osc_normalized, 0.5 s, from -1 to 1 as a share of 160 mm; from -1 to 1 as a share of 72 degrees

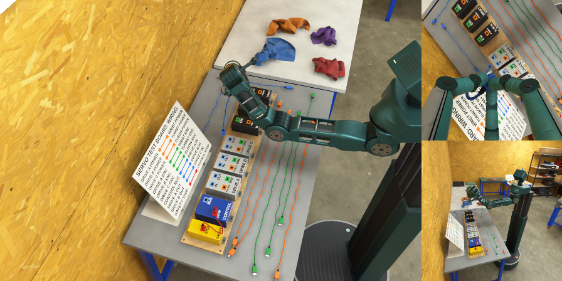R 561 -273 472, -10 -32 -94, -9 95 -31, 7, tips 0 -15 151, 3 2 144, -15 9 150. Base. Camera 558 840 1556, 7 -62 -78, -100 -5 -5

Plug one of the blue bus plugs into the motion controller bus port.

[-0.001, 0.001, -0.005, 0.000, 0.000, 0.000, 1.00, 0.000, 0.000, 0.000, -0.001, -0.001, 0.008, 0.000, 0.000, 0.000, 0.000, 0.000, 0.000]
